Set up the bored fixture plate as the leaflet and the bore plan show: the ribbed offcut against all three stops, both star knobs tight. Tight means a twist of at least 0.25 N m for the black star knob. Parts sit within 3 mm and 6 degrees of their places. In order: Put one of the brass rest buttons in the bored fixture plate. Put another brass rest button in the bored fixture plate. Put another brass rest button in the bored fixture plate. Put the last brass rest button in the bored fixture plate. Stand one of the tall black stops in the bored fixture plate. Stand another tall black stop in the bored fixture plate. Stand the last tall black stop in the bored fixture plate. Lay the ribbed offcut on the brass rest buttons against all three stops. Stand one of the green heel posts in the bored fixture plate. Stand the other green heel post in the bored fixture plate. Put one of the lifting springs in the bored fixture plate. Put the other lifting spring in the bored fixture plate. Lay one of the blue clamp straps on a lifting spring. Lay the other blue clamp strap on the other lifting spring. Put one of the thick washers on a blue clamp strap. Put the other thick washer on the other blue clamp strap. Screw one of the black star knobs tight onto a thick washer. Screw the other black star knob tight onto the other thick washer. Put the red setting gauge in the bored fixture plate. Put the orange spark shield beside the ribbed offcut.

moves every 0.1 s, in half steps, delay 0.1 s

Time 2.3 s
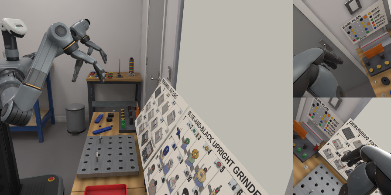C519 R437561474499600500595501532096t517487622i529606624m506607625r482607621e378588434 L419560586500600500405500469096t517513622i529394623m506393625r482393621e349543649

hold
R500496500 L500496500
R500488500e500488500 L500488500e500488500
R500478500e500478500 L500478500e500476500
R498468500e500468500 L498468500e500466502
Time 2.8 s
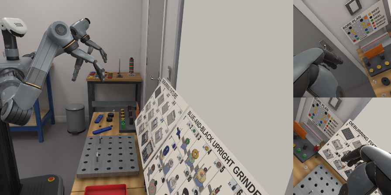C519 R437559474499600500595501532096t517487622i529606624m506607625r482607621e378587434 L420558586500600500405500469096t517513622i529394623m506393625r482393621e349542649

R498458500e500460500 L498458500e500460500
R500448500e502450500 L498450500e500454498
R500448500e502448500 L500448500e500454498
R500454500e500454500 L500454500e500456500
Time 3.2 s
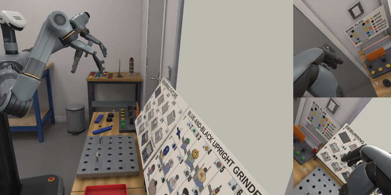C519 R437549474499600500595501532096t517487622i529606624m506607625r482607621e379578434 L419549586500600500405500469096t517513622i529394623m506393625r482393621e349533648

R500456500e500456500 L500454500e500456500
R500456500e500456500 L500456500e500456500
R498456500e500456500 L500456500e500458500
R498460500e500460500 L500460500e500460500
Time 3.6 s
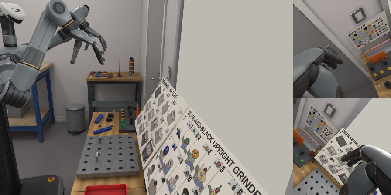C519 R437540474499600500595501532096t517487622i529606624m506607625r482607621e379568434 L419539586500600500405500469096t517513622i529394623m506393625r482393621e349523648

R500458500e500460500 L500460500e500460500
R500458500e500458500 L500458500e500458500
R500458500e500458500 L500456500e500458500
R500460500e500462500 L498460500e500460502
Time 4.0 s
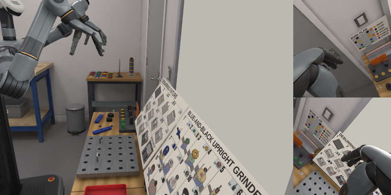C519 R437531474499600500595501532096t517487622i529606624m506607625r482607621e379559434 L420530586500600500405500469096t517513622i529394623m506393625r482393621e349514648

R500458500e500460500 L498460500e498458502
R498456500e500458500 L500458502e498456500
R498458500e500458500 L500458500e500458500
R500460500e500458500 L500458500e500460500
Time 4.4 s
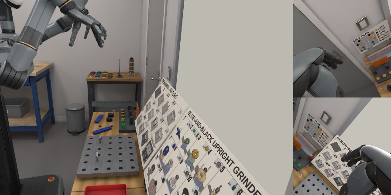C519 R437521474499600500595501532096t517487622i529606624m506607625r482607621e379550434 L419521586500600500405500469096t517513622i529394623m506393625r482393621e349505648

R500462500e500460500 L500462500e500462500
R500464500e500462500 L500464500e500462500
R500468502e498468500 L500468500e500464502
R500478502e498478500 L500478500e500472504
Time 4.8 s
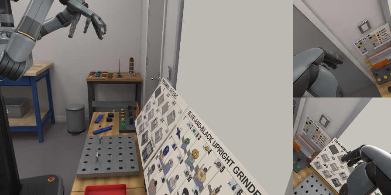C519 R437512474499600500595501532096t517487622i529606624m506607625r482607621e378540434 L420511586500600500405500469096t517513622i529394623m506393625r482393621e349495648

R500490500 L498490500
hold
hold
R500498500
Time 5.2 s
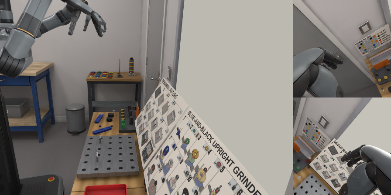C519 R437511474499600500595500532096t517487622i529606624m506607625r482607621e378539434 L419510586500600500405500469096t517513622i529394623m506393625r482393621e349493649

hold
hold
B507500507
B521500519
L507502505 B534501533
